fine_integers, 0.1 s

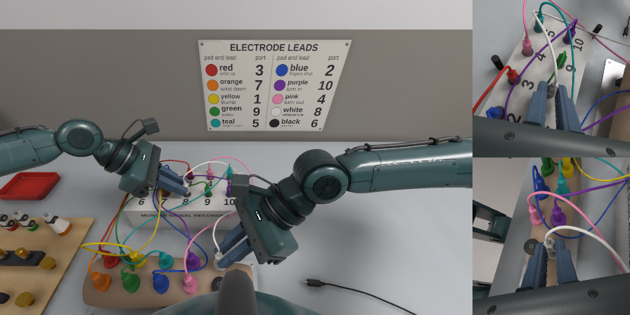R 271 20 116, -22 65 -72, 94 33 1, 13. L 425 125 116, 10 -67 -74, -99 -16 1, 13. Base. Head 0 42. Camera 112 0 485, 74 0 -67, 0 -100 0
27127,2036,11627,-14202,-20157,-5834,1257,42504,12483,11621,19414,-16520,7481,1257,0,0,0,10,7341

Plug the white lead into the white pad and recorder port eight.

27080,2039,10829,-14210,-20164,-5778,0,42505,12481,10823,19436,-16524,7443,0,1,0,0,6,7342
